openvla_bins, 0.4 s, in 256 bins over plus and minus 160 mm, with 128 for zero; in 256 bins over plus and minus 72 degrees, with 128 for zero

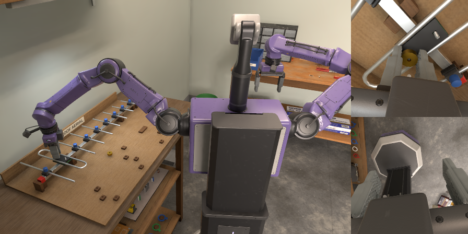R 432 -133 1287, 1 85 52, 100 3 -6, 94. L -528 163 1216, 1 86 52, 22 50 -84, 24. Base. Camera 859, -1 -85 -52

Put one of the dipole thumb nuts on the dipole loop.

128 128 128 128 128 128 255 128 128 129 128 99 110 99 128 128 128
